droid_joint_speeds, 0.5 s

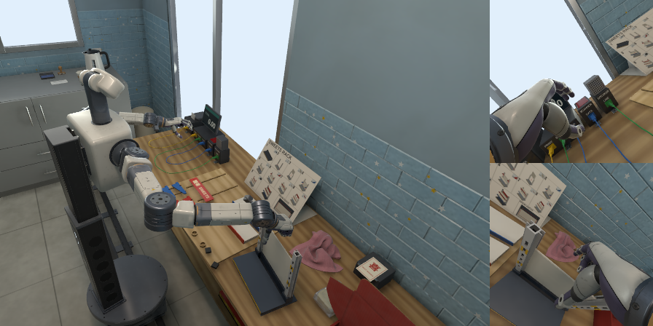R joints 70 106 -78 76 119 -49 -32, 384 -725 254, 6 3 -100, 99 -12 6, 72, tips 15 -12 123, 15 106 123, 6 43 76, -10 41 66, -22 39 60. L joints 25 64 -41 113 25 -17 44, 588 239 192, 53 -31 -79, -73 31 -61, 64, tips 15 -7 124, 24 -86 126, 6 -87 125, -10 -40 66, -22 -39 60. Torso joints 742. Base. Camera -315 -1251 1176, 57 60 -57, 75 -66 6

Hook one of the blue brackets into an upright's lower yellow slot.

[0.01, -0.03, 0.14, 0.11, -0.09, -0.20, 0.04, 0.54, 0.000, 0.037, 0.004, 0.000, -0.040, 0.004, 0.000, 0.000, 0.000, 0.000, 0.000, 0.000, 0.000, 0.000, 0.000, 0.00, 0.00, 0.00, 0.00, 0.00, 0.00, 0.00, 0.33, 0.000, 0.000, 0.000, 0.000, 0.000, 0.000, 0.000, 0.000, 0.000, 0.000, 0.000, 0.000, 0.000, 0.000, 0.000, 0.001, 0.000, 0.000, 0.000]
